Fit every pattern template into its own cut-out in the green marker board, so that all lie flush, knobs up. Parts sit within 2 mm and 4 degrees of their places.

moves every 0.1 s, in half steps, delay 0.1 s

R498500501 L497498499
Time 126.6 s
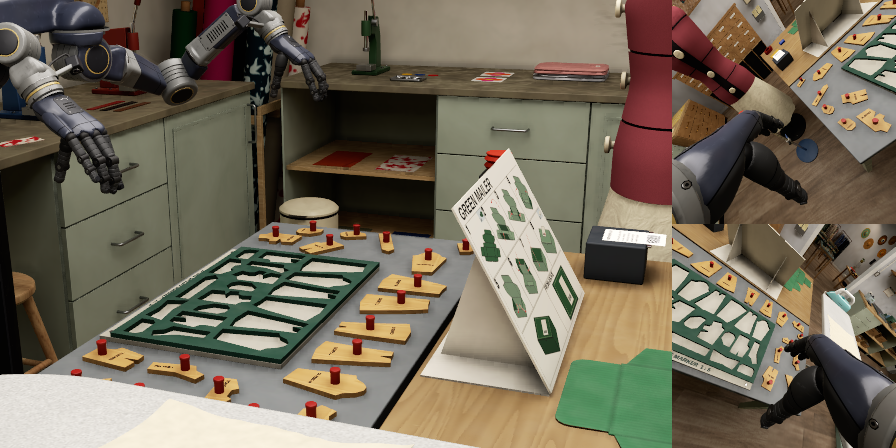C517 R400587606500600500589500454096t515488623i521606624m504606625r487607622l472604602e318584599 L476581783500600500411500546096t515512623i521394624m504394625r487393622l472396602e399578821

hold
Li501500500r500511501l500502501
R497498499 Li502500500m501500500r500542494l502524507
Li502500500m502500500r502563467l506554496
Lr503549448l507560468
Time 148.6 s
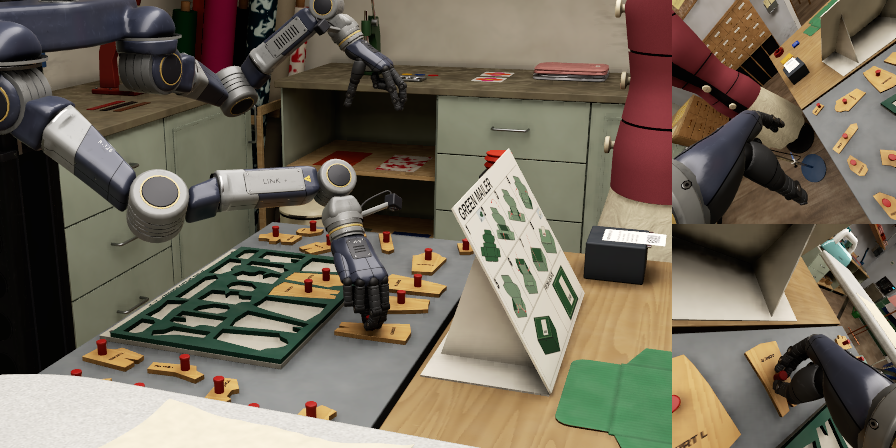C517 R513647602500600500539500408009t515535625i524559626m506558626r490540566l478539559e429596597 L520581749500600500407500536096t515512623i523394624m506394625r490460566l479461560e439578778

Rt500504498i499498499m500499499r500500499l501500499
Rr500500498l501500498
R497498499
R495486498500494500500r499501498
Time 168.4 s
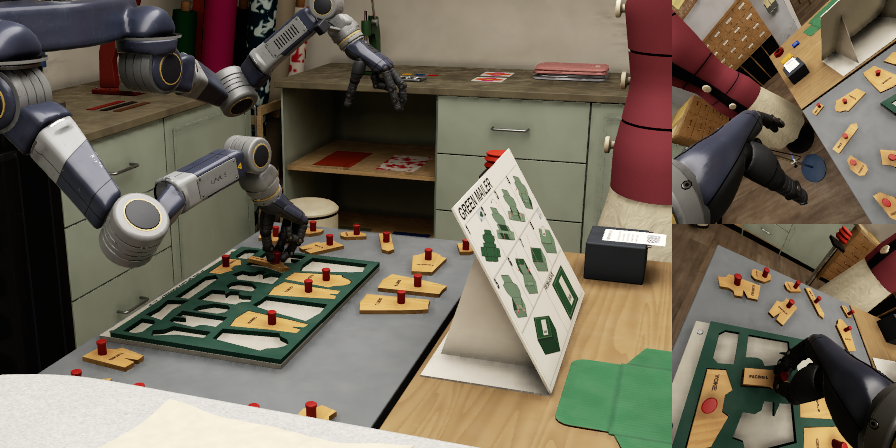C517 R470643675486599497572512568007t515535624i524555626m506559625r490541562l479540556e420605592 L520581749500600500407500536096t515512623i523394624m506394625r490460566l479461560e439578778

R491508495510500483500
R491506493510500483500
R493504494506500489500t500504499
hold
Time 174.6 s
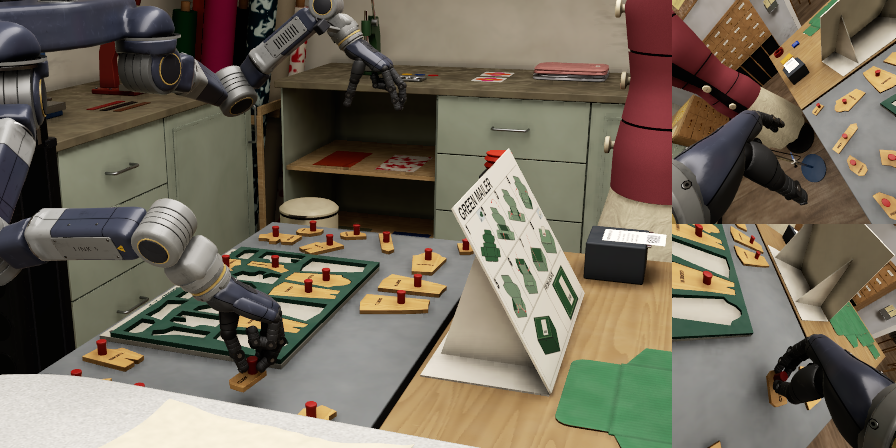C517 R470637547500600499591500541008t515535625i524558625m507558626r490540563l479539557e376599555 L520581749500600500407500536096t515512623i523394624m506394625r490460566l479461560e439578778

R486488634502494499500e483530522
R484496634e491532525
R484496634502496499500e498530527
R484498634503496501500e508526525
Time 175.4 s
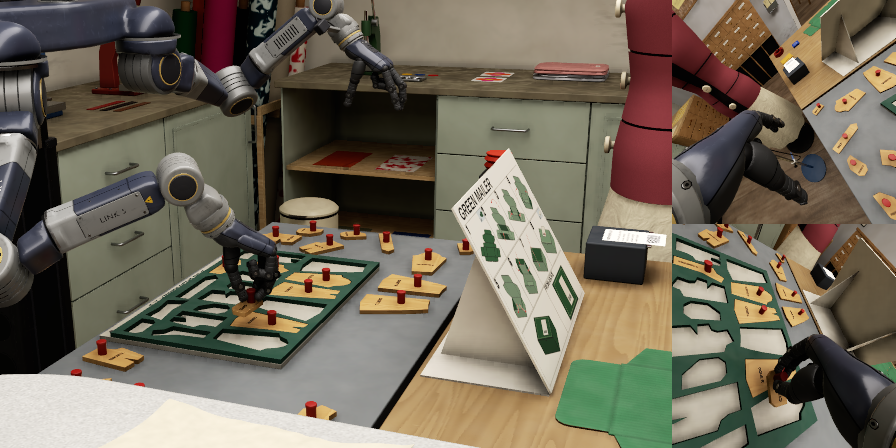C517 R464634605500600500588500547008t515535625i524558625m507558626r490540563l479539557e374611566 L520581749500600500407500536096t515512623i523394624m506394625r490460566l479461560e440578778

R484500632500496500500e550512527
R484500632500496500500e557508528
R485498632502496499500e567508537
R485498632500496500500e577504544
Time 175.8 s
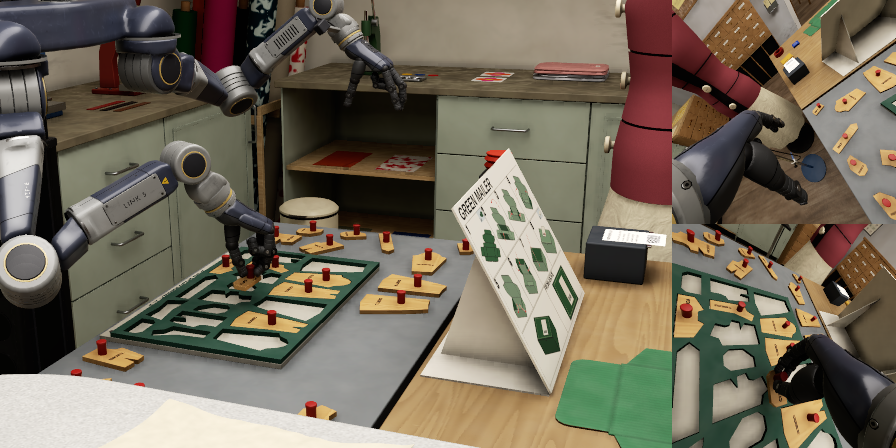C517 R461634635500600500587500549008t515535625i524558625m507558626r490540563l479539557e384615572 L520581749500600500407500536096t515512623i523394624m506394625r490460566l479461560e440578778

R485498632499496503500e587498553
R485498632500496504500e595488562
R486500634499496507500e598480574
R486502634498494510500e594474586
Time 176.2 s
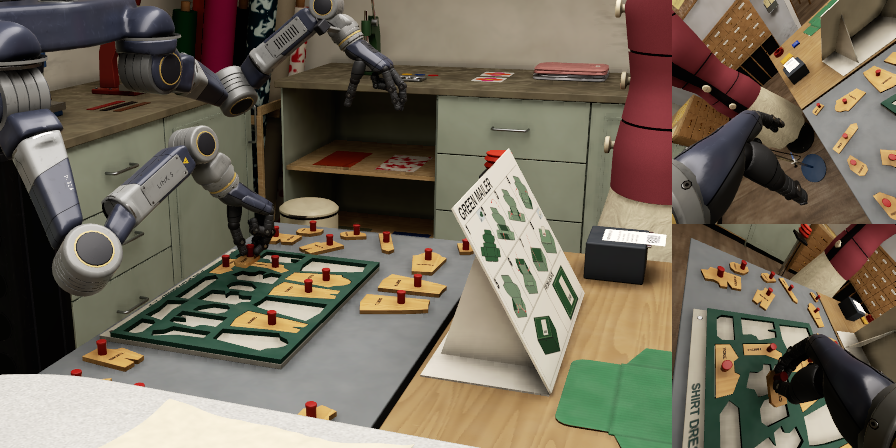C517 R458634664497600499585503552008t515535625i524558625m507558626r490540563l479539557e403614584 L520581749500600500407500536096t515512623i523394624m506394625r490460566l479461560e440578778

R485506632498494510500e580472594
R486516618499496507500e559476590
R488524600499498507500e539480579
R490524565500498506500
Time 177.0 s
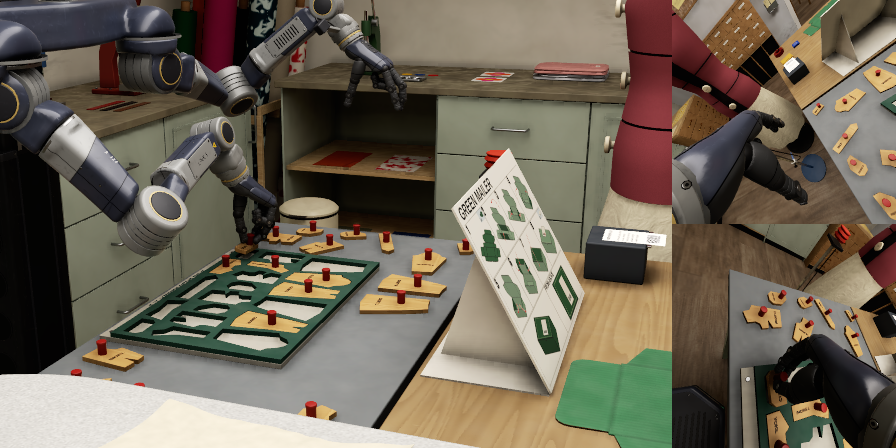C517 R455640697487599495583514555008t515535625i524558625m507558626r490540563l479539557e424607611 L520581749500600500407500536096t515512623i523394624m506394625r490460566l479461560e440578778

Rt501504499m500496498
R497500499499500498500
R496502500494498496500
R495506498489498494500
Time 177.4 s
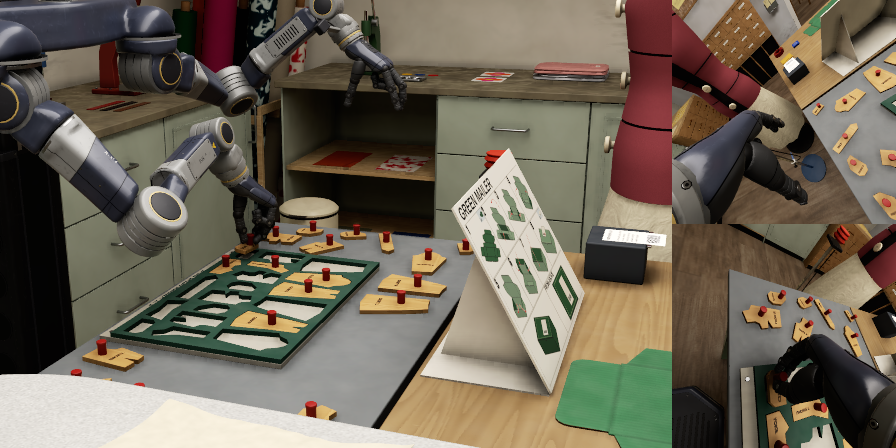C517 R455641697488599494583514555008t516535625i524558625m507557625r490540563l479539557e423607611 L520581749500600500407500536096t515512623i523394624m506394625r490460566l479461560e440578778

R497508497491498495500
R497508499
R501504502
R503502503501500497500
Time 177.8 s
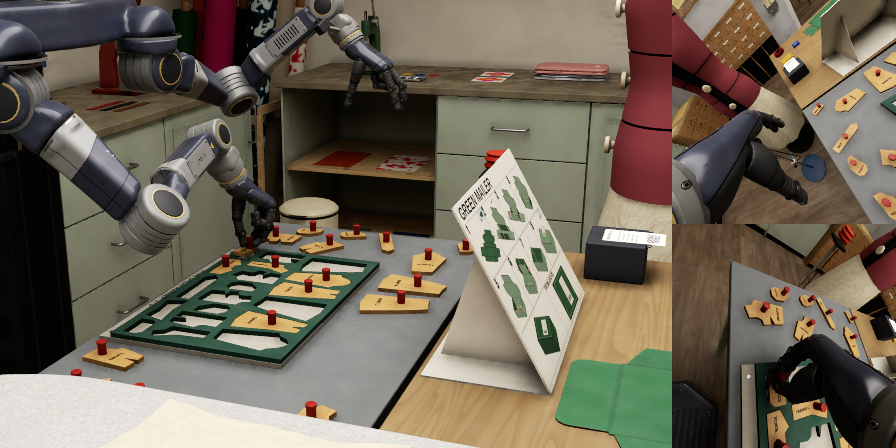C517 R455643697490599489582514555008t516535625i524558625m507557625r490540563l479539557e424606612 L520581749500600500407500536096t515512623i523394624m506394625r490460566l479461560e440578778

R503504501503500492500
R495508498505500487500
R490510496506500484500t499505498m499498499
R490508496508500484500
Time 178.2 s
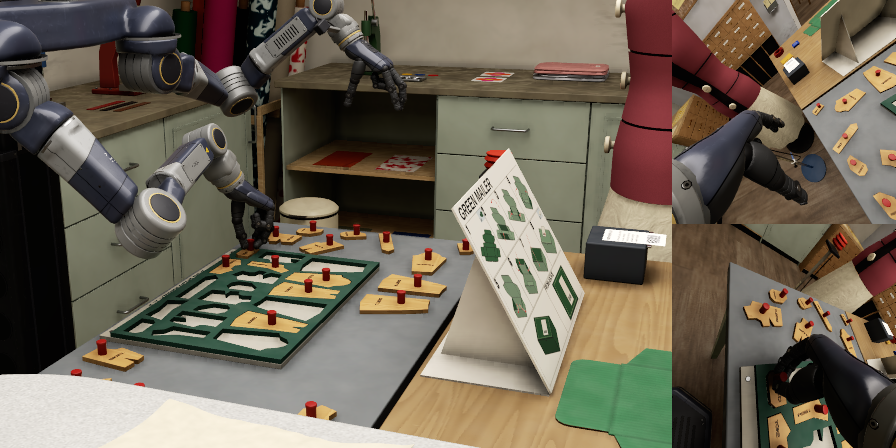C517 R455644697497600492583507555008t516534625i524557625m507556625r490540563l479539557e423608611 L520581749500600500407500536096t515512623i523394624m506394625r490460566l479461560e440578778

R492504497504500490500
hold
hold
hold
Rt500502500i500499500m500499500
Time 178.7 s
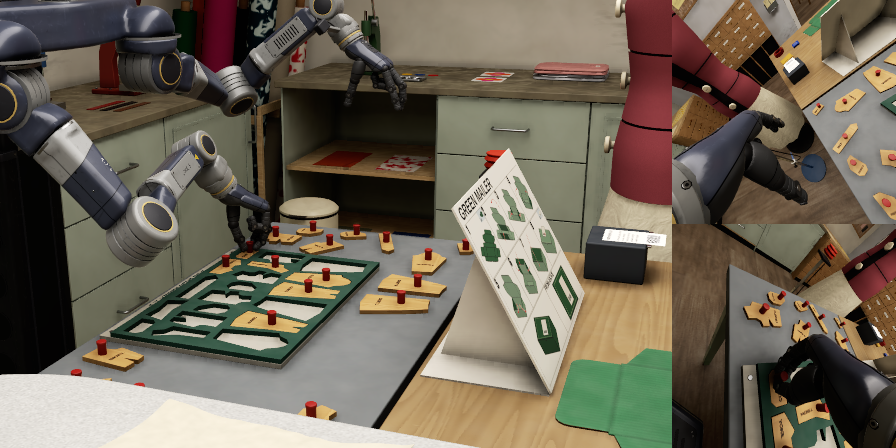C517 R455645697503600494583501556007t515535624i524558625m506557625r490540563l479539557e419610609 L520581749500600500407500536096t515512623i523394624m506394625r490460566l479461560e440578778

R497498499t500501500i500501500m500500501
Rt500499500i500502500m500502500
Rt500497500i500503500m500503500
Rt500496500i500504500m500504500
R497498499t500492500i500508500m500509500r500500501l500500501
R497492499t500492500i500508500m500509500r500500502l500500502
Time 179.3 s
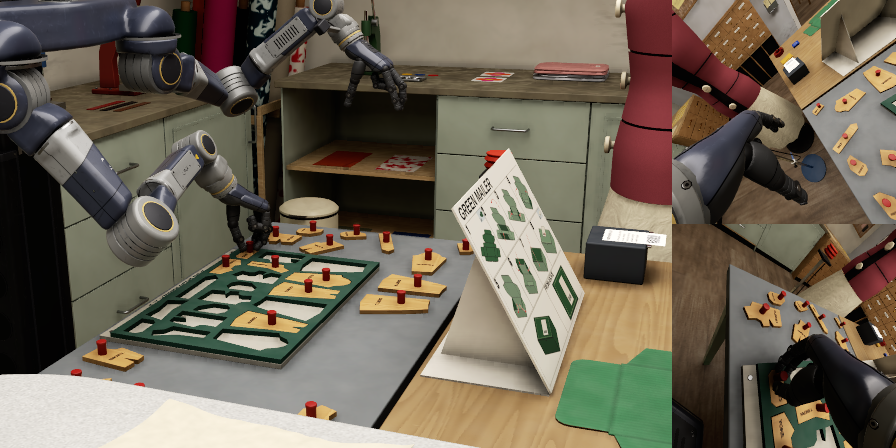C517 R455645697503600494583501556013t515532625i524561625m506560626r490540563l479539557e420610609 L520581749500600500407500536096t515512623i523394624m506394625r490460566l479461560e440578778

R497484499
R497476499r500500502
R498470494l500500501
R496466474502498499500e505492481
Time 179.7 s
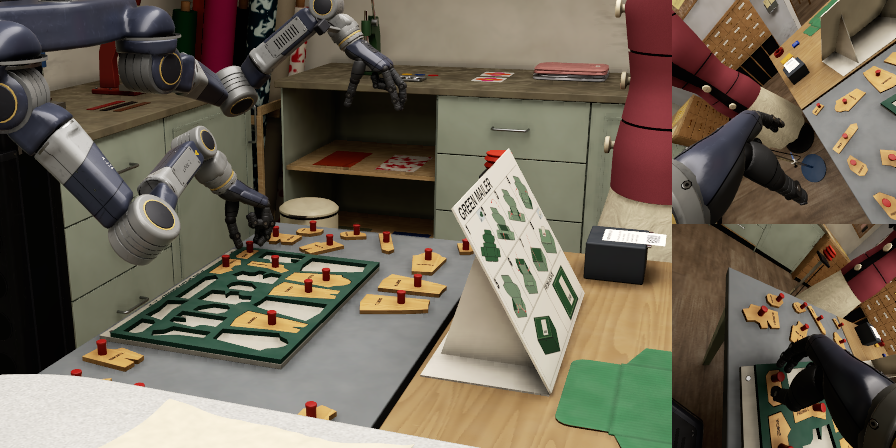C517 R454642697503600494583501556029t515525624i524569625m506569626r490540565l478539558e420610609 L520581749500600500407500536096t515512623i523394624m506394625r490460566l479461560e440578778

R492468449502496499500e493498457
R485478417500494500500e469510431
R481488391501492502500e445520410
R478494379501490502500e424522401
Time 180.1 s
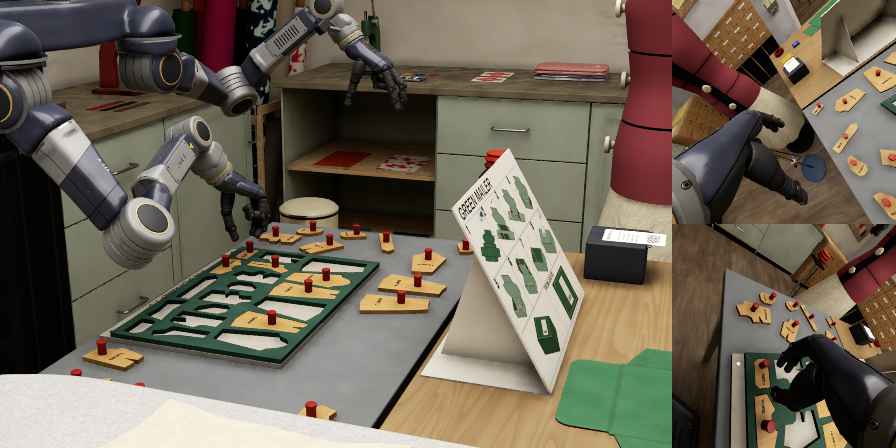C517 R453636687504600495582500558030t515524625i524569625m506569626r490540566l478539559e418610600 L520581749500600500407500536096t515512623i523394624m506394625r490460566l479461560e440578778

R478498373501490502500e409516401
R478500373499490503500e400504405
R478500373499488503500e396492411
R479500372501488502500e391480415
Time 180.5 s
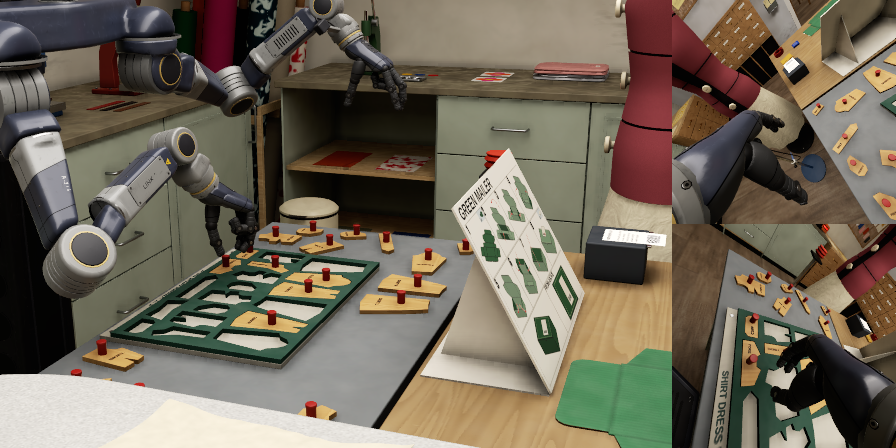C517 R449635660503600496577500564030t515524625i524569625m506569626r490540566l478539559e398613578 L520581749500600500407500536096t515512623i523394624m506394625r490460566l479461560e440578778

R479500370501490502500e390468422
R479500370501490502500
R479500370501490502500
R479500370501490502500
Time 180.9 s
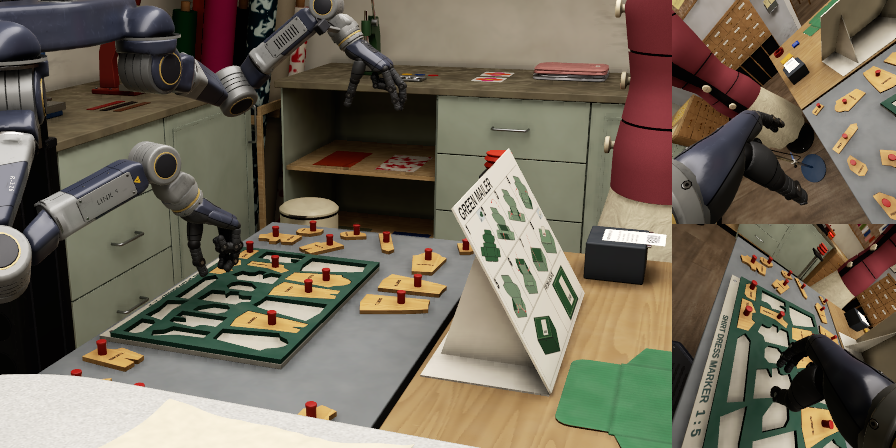C517 R444635632502600497572500570030t515524625i524569625m506569626r490540566l478539559e373607562 L520581749500600500407500536096t515512623i523394624m506394625r490460566l479461560e440578778

R478500373501490502500
R478500373501490502500
R479500372501488502500
R480500374501488502500
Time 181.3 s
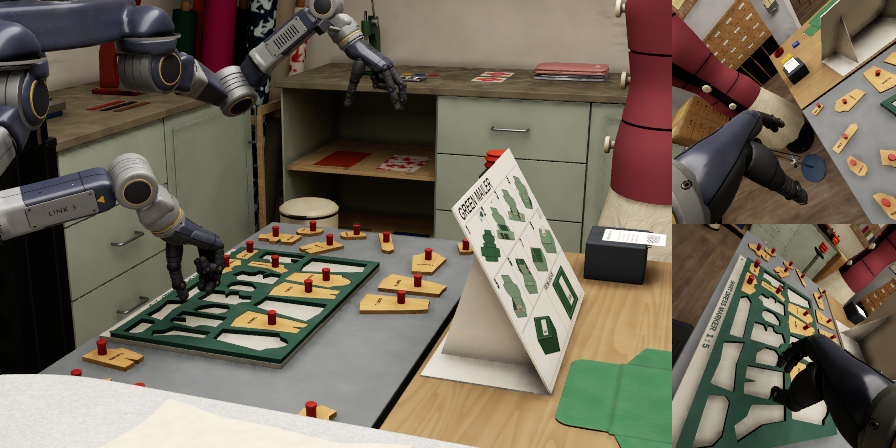C517 R440635604502600498566500575030t515524625i524569625m506569626r490540566l478539559e353598556 L520581749500600500407500536096t515512623i523394624m506394625r490460566l479461560e440578778

R480500374501490502500
R478500375501490502500
R478500375501488502500e496474486
R478504375500488500500e506472482
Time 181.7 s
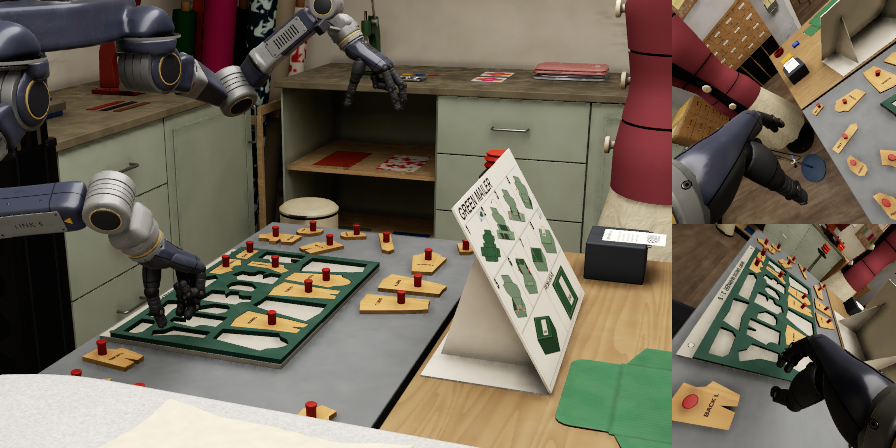C517 R436635576501600500560500580030t515524625i524569625m506569626r490540566l478539559e346593555 L520581749500600500407500536096t515512623i523394624m506394625r490460566l479461560e440578778

R479510377500490500500e516476480
R482518388498490501500e523480482
R485520407498492501500e528484484
R488518440
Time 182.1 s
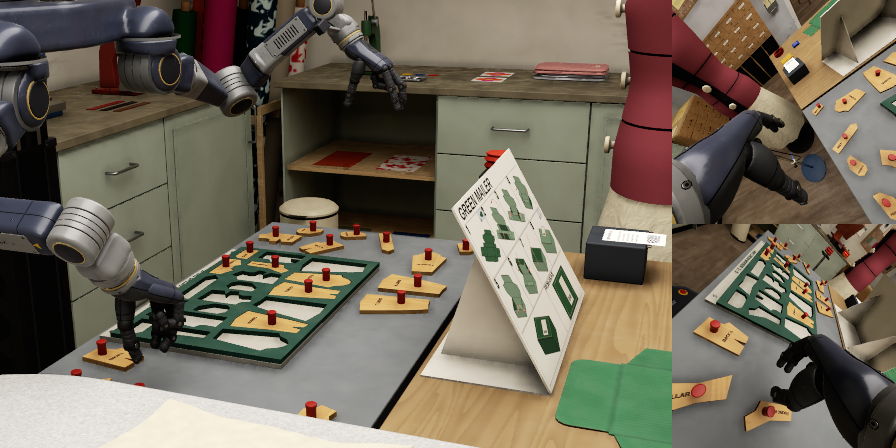C517 R432637550501600500554499584030t515524625i524569625m506569626r490540566l478539559e349588551 L520581749500600500407500536096t515512623i523394624m506394625r490460566l479461560e440578778

R491514469498498501500
R495508489
hold
hold
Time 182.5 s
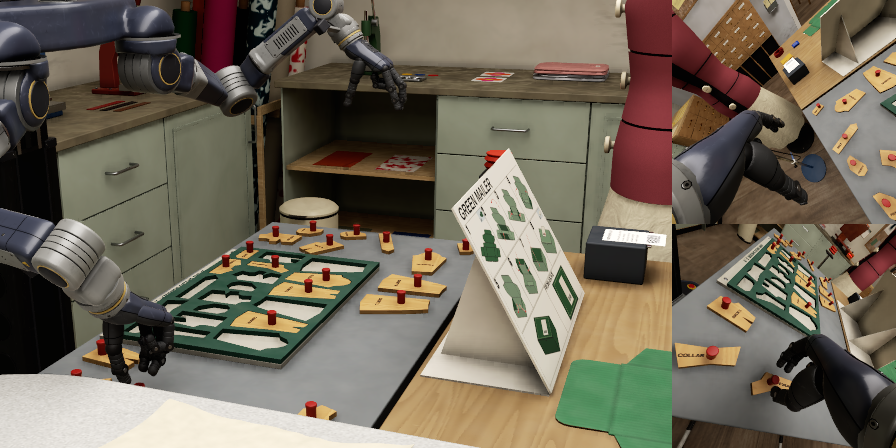C517 R430640541500600500551500586030t515524625i524569625m506569626r490540566l478539559e352587550 L520581749500600500407500536096t515512623i523394624m506394625r490460566l479461560e440578778

hold
hold
R498504501t500506500i500496500m500494500
R499512503
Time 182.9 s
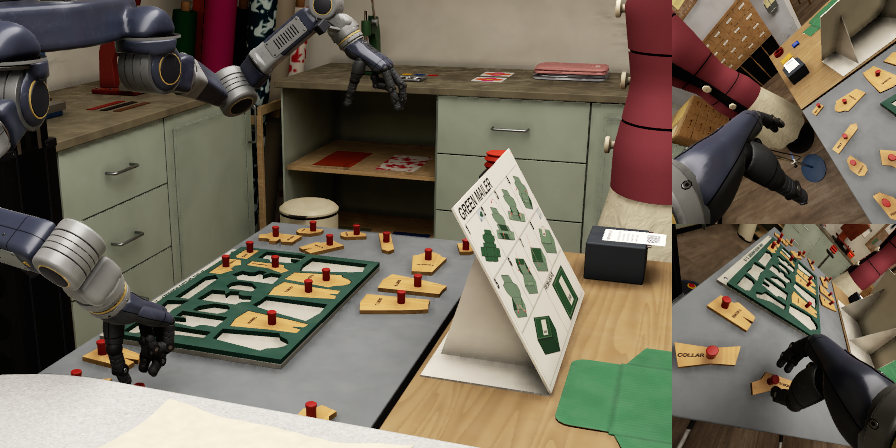C517 R430640541500600500552500586029t515524625i524569625m506569626r490540566l478539559e352587550 L520581749500600500407500536096t515512623i523394624m506394625r490460566l479461560e440578778

R499520503t500506500i500496500m500494500
R501524502t500505500i500496500m500494500
R501522502t500505500i500496500m500494500
R498516501t500505500i500496500m500494500
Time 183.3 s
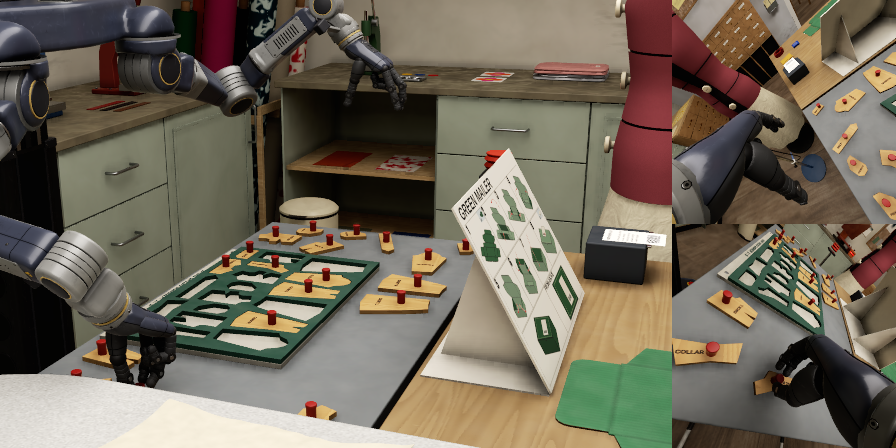C517 R430645541500600500552500586015t515532625i524563625m506560626r490540566l478539559e352589551 L520581749500600500407500536096t515512623i523394624m506394625r490460566l479461560e440578778

R497508499t500505499i500495500m500494499
Rt500505499i500495500m500494499
R498500501t500501500i499500500m500499500
Rt500503499i499500499m500499499r500500499l501500499
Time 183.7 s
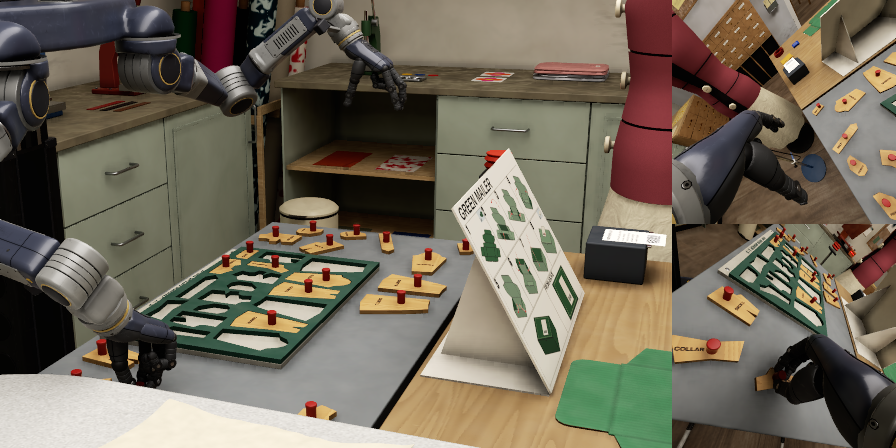C517 R430647541500600500552500586006t515535625i524559626m506554626r490540566l478539559e353590552 L520581749500600500407500536096t515512623i523394624m506394625r490460566l479461560e440578778

Rm500500499r500500498
R499498503t500504499i500498499m500498499l500500498
R499488509i500497500r500500498
R500474522
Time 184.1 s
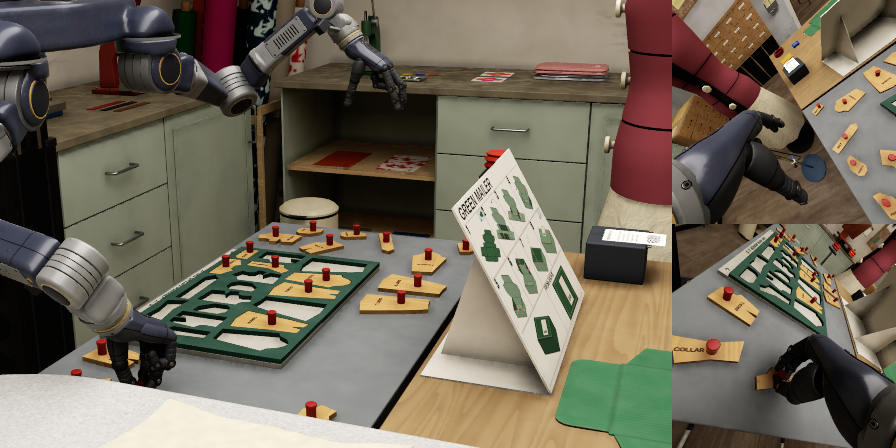C517 R430646542500600500552500586007t515536624i524560625m506555625r490540564l479539558e353590552 L520581749500600500407500536096t515512623i523394624m506394625r490460566l479461560e440578778

R500458552e478490500
R503448585e472494505
R504454613497502499500e474504511
R504466630497502499500e478510514
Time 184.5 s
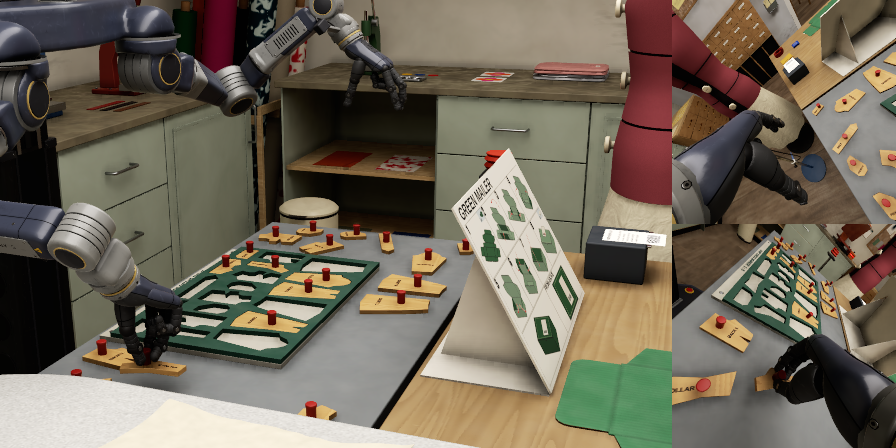C517 R431637555500600499552501586006t515536624i524560626m506554625r490540563l478539557e348589552 L520581749500600500407500536096t515512623i523394624m506394625r490460566l479461560e440578778

R505482637492502497500e488514512
R506498634490502496500e498518510
R505512621490502496500e508520510
R504524602490500496500e516522508
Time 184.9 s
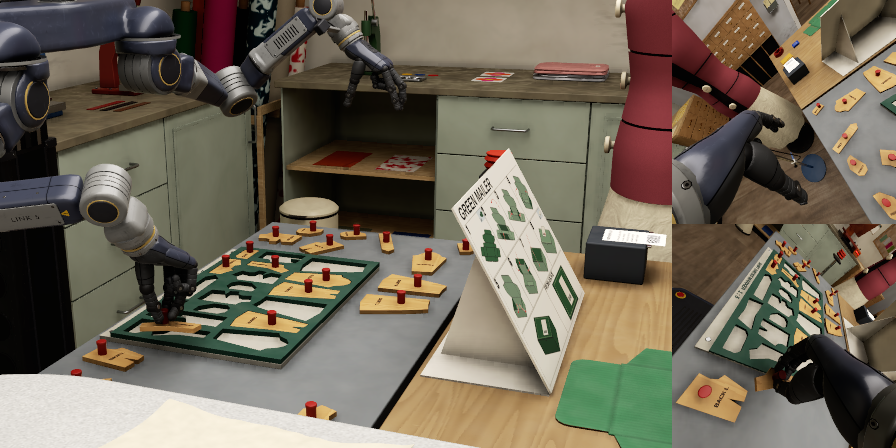C517 R433635584502600492553506584006t515536624i524560626m506554625r490540563l478539557e345592555 L520581749500600500407500536096t515512623i523394624m506394625r490460566l479461560e440578778

R502528568492500497500
R499522535495500498500
R498512512
R496504502499500498500
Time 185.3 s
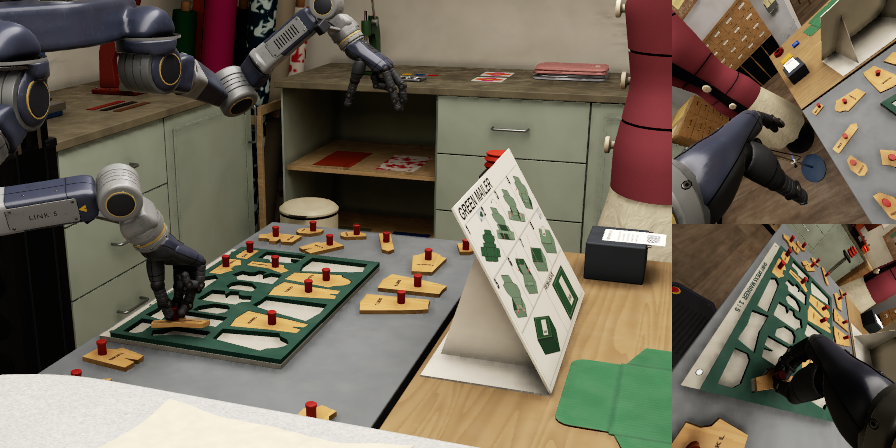C517 R433640597504599486554510584006t515536624i524560626m506554625r490540563l478539557e348596556 L520581749500600500407500536096t515512623i523394624m506394625r490460566l479461560e440578778

R497500499
hold
hold
R498502494502496499500
R499504492504494498500
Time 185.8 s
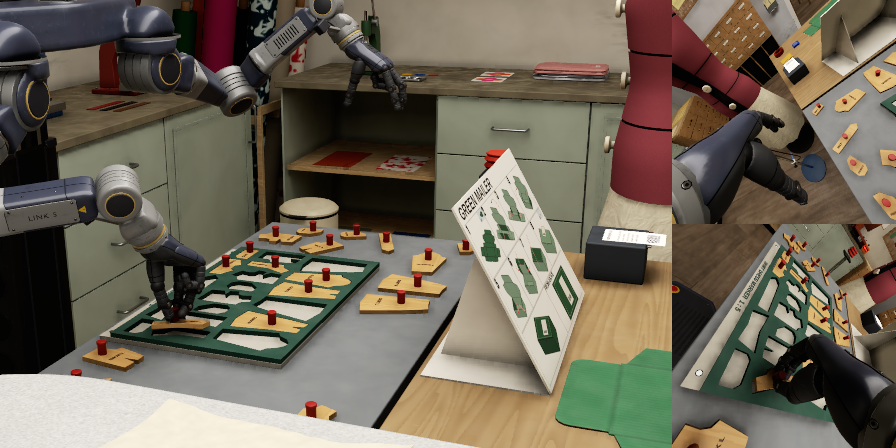C517 R433640597504599486554510584006t515536624i524560626m506554625r490540563l478539557e348596557 L520581749500600500407500536096t515512623i523394624m506394625r490460566l479461560e440578778

R500508494504496498500
R499510498
R496506502
R495502504501500502500
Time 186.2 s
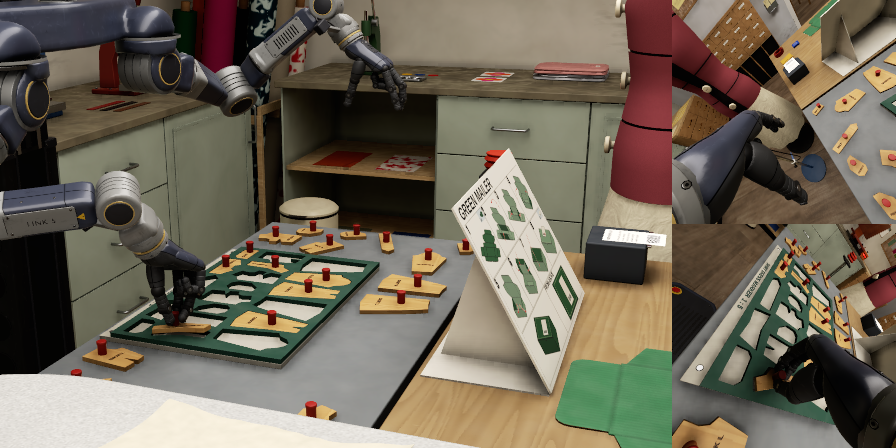C517 R434642596505599488551507586006t515536624i524560626m506554625r490540563l478539557e347597557 L520581749500600500407500536096t515512623i523394624m506394625r490460566l479461560e440578778

R496504502508500503500
R498508496514500503500
R500510494519500503500
R501508491519500505500
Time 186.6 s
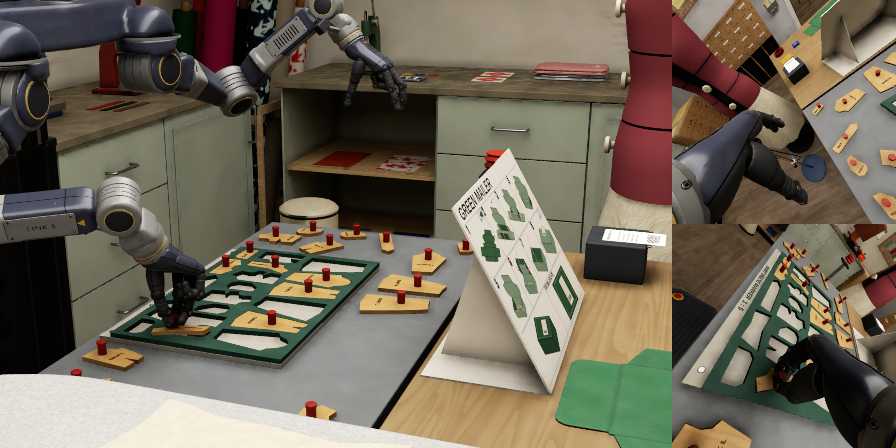C517 R433643596504600493551504586006t515536624i524560626m506554625r490540563l478539557e346598558 L520581749500600500407500536096t515512623i523394624m506394625r490460566l479461560e440578778

R500504494
hold
R497500499500500500500
hold
Rt500503499m500499500
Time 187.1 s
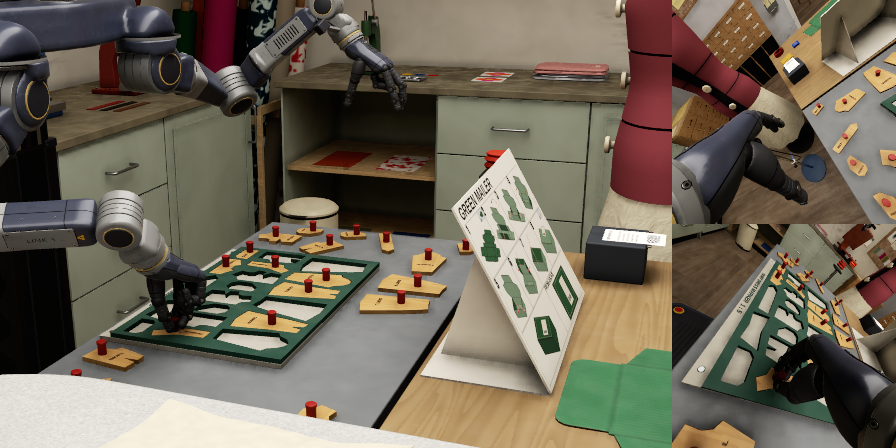C517 R433644595501600502551497586006t515536624i524560626m506554625r490540563l478539557e347599559 L520581749500600500407500536096t515512623i523394624m506394625r490460566l479461560e440578778

Rt500501500i500499500m500499500
Rt500499500i500501500m500501500
Rt500498500i500502500m500502500
Rt500496500i500504500m500504500
Rt500495500i500504500m500505500
R498496501t500490500i500509500m500513500r500500501l500500501
R498488501t500492500i499506500r500500502l500500502
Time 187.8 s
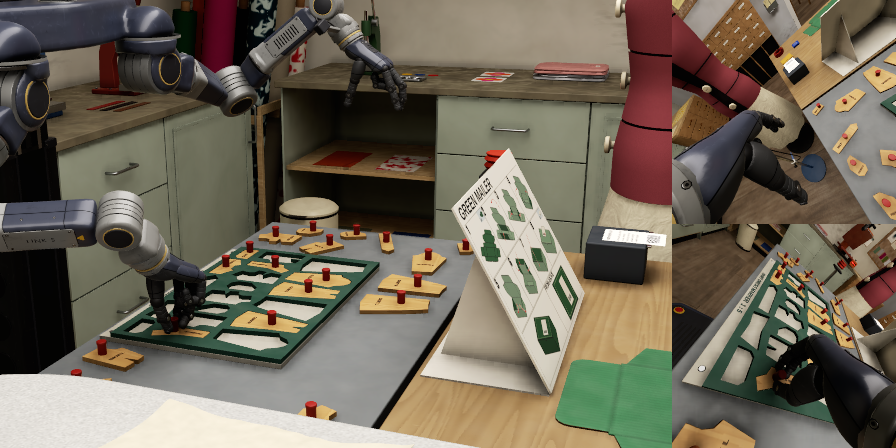C517 R433645595501600502551498586014t515532625i524564626m506558625r490540563l478539557e347599559 L520581749500600500407500536096t515512623i523394624m506394625r490460566l479461560e440578778

R500480500t500495500
R502470495500504500500r500500502
R508462488500512500500l501500501
R521466472500532500500e499486492
